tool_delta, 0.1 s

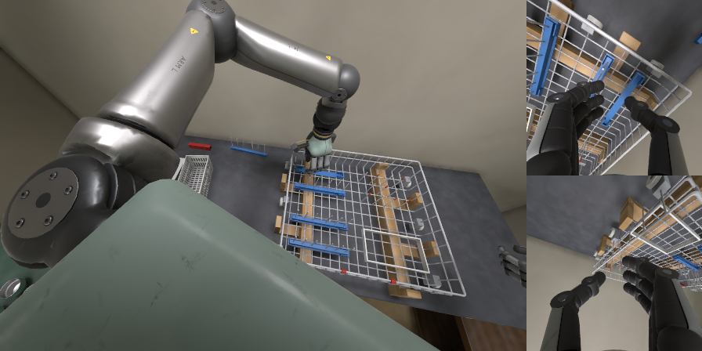R 614 466 62, -13 76 63, -91 16 -38, 25, tips 0 -22 145, 23 20 147, 0 21 146, -23 20 147. L 177 534 387, 0 100 -3, -27 3 96, 29, tips 0 24 145, 23 -23 146, 0 -23 146, -23 -23 147. Base. Camera 732, 0 85 53, 100 0 0

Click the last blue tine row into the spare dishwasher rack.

R500500500t500500500i500501500m500500500r500500500 L524540494499500454499t500500500i500500500m500500500r500500500 B500500500
